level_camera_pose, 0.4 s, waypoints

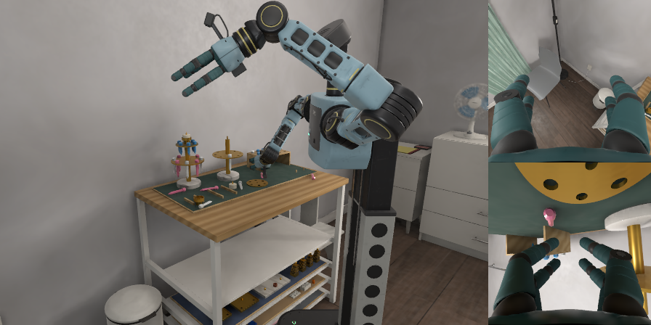R 71 518 1730, -21 48 85, -97 -4 -22, 29, tips 18 -23 131, 19 22 131, -19 22 131, -19 -23 131. L -123 39 774, -84 54 1, 1 0 100, 112, tips 19 66 131, 19 -66 131, -19 -66 131, -19 66 131. Base. Camera 606, 0 28 96, 100 0 0
R518630683479548585403496478029t500500500i500500500m500500500r500500500 L469510443416554501501500600112t500500500i500500500m500500500r500500500 B500500500

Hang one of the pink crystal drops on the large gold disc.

R524634685497558581400500496029i500501500
